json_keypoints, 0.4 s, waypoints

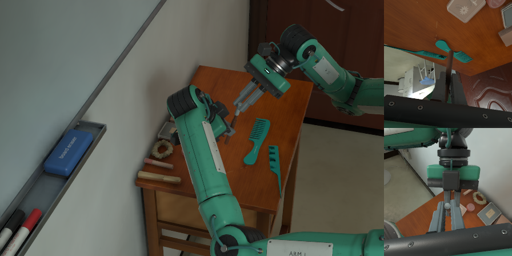R 532 -211 233, 56 49 -66, 80 -52 29, 11. L 564 -213 147, -35 -58 -74, 65 -71 26, 10. Camera 243 1050 1191, 25 -74 -62, -95 -30 -2
{"right": {"points": [465.1, -269.7, 312.9, 520.1, -202.5, 228.7, 544.8, -218.6, 237.6]}, "left": {"points": [605.4, -142.9, 235.4, 573.7, -223.3, 150.8, 554.2, -201.9, 143.1]}}

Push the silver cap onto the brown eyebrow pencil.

{"right": {"points": [469.8, -272.0, 294.2, 529.2, -207.8, 211.5, 545.2, -218.2, 217.3]}, "left": {"points": [605.3, -142.8, 235.2, 570.4, -219.6, 149.2, 557.4, -205.3, 144.1]}}
